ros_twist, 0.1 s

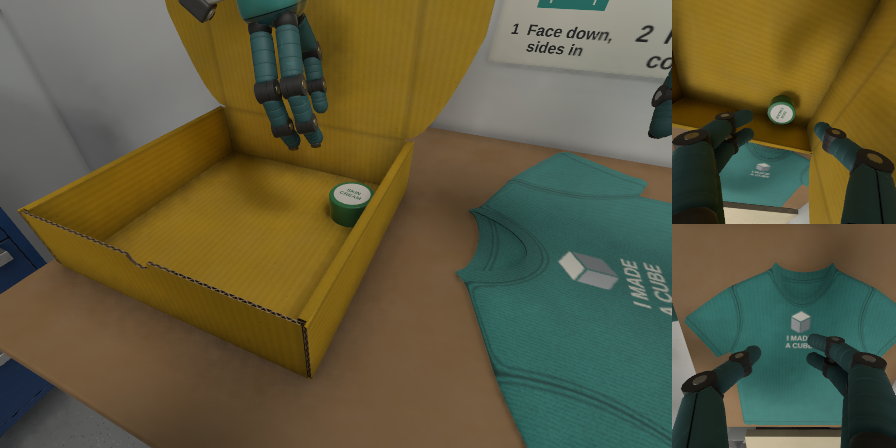R 455 -129 946, 0 1 -100, 100 -1 0, 51, tips 0 -34 146, 12 34 147, -12 33 147. L 494 169 907, 5 -23 -97, 98 19 1, 67, tips 0 43 146, 12 -42 146, -12 -42 147. Base. Head 20 40. Camera 188 29 1039, 72 26 -64, 34 -94 0

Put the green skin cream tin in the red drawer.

right_twist: {linear: {x: 0.000, y: 0.000, z: 0.000}, angular: {x: 0.00, y: 0.00, z: 0.00}}
right_gripper: {position: 0.051}
right_thumb: {thumb_x: 0.000, thumb_y: 0.000, thumb_z: 0.000}
right_index: {index_x: 0.000, index_y: 0.000, index_z: 0.000}
right_middle: {middle_x: 0.000, middle_y: 0.000, middle_z: 0.000}
left_twist: {linear: {x: 0.005, y: -0.027, z: -0.006}, angular: {x: -0.08, y: 0.01, z: 0.02}}
left_gripper: {position: 0.068}
left_thumb: {thumb_x: 0.000, thumb_y: 0.000, thumb_z: 0.000}
left_index: {index_x: 0.000, index_y: 0.000, index_z: 0.000}
left_middle: {middle_x: 0.000, middle_y: 0.000, middle_z: 0.000}
cmd_vel: {linear: {x: 0.000, y: 0.000}, angular: {z: 0.00}}
head: {pan: 0.00, tilt: 0.00}
